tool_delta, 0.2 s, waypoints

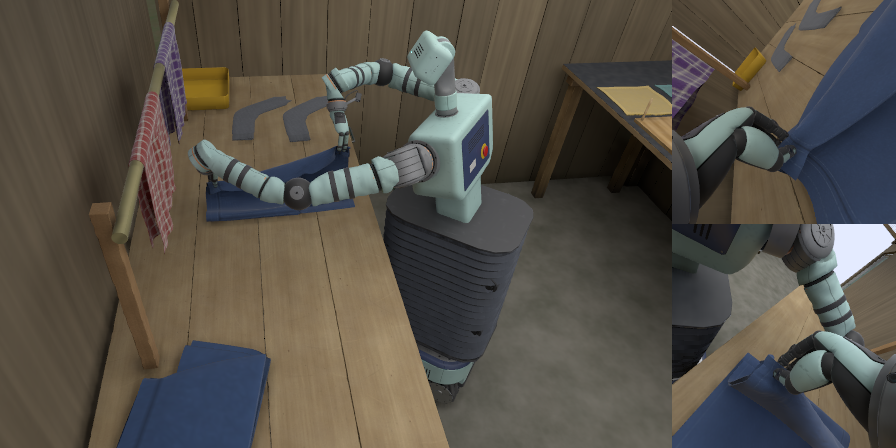R 52 923 1441, 0 100 0, 14 0 -99, 0, tips 14 40 101, 18 49 105, 2 44 105. L -350 1015 1342, 1 100 1, 23 1 -97, 0, tips 15 -38 101, 17 -51 105, 2 -46 104. Base. Camera 1893, 2 66 75, 100 -4 0

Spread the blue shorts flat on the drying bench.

R500543477500500500500t504525485i498475487m502489494 L499511487t502474484i500523488m502511494 B500500500
